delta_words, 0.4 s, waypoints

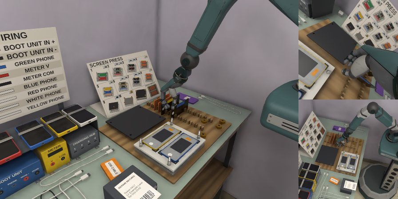R 100 447 795, 13 97 -21, -72 24 65, 16, tips 15 32 123, 24 64 125, 6 63 124. Base. Camera 563, 0 46 89, 100 -1 0

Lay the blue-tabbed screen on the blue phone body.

R right 68 down 6 away 106 tipaway 15 tipleft 5 open 2t500498501i500500501m500501501
